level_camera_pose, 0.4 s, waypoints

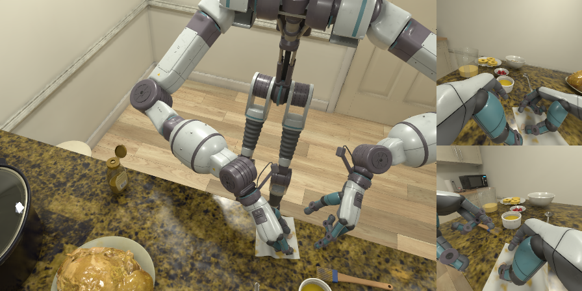R 232 943 507, 57 82 2, 6 -2 -100, 25, tips 27 27 152, 23 90 154, 9 55 84. L 305 884 518, -64 77 -6, -7 2 100, 61, tips 21 -2 154, 21 -113 155, 9 -54 93. Camera 1871, 2 73 68, 100 -3 0
R558736377557582502506498400025t500500500i500500500m500500500 L576721379436577494493502600061t500500500i500500500m500500500

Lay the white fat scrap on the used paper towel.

R558734377557582502506498400046t494486501i498513500m500500506 L576721379436577494493502600062
